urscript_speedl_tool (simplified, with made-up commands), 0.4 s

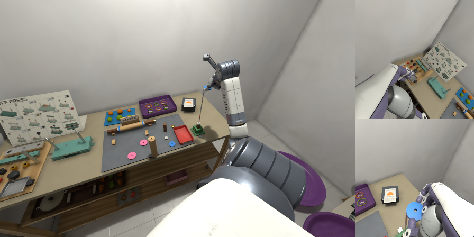R 162 362 641, -40 87 27, 56 0 83, 22, tips 17 21 106, 17 72 108, 6 45 63, -10 43 56, -22 42 51. L -564 257 17, 17 58 80, 98 -18 -8, 96, tips 15 12 123, 21 -106 124, 4 -106 125, -13 -107 122, -28 -104 102. Base. Head -49 42. Camera 723, 0 67 74, 100 0 0

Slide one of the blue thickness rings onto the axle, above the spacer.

right: speedl(in_tool([0.019, -0.005, 0.049, 0.00, 0.00, 0.00]), a=5)
right: rq_move(235)
right: set_thumb([0.000, 0.000, 0.000])
right: set_index([0.000, 0.000, 0.000])
right: set_middle([0.000, 0.000, 0.000])
right: set_ring([0.000, 0.000, 0.000])
right: set_little([0.000, 0.000, 0.000])
left: speedl(in_tool([0.000, 0.000, 0.000, 0.00, 0.00, 0.00]), a=5)
left: rq_move(0)
left: set_thumb([0.000, 0.000, 0.000])
left: set_index([0.000, 0.000, 0.000])
left: set_middle([0.000, 0.000, 0.000])
left: set_ring([0.000, 0.000, 0.000])
left: set_little([0.000, 0.000, 0.000])
set_base([0.000, 0.000, 0.000])
set_head([0.00, 0.00])
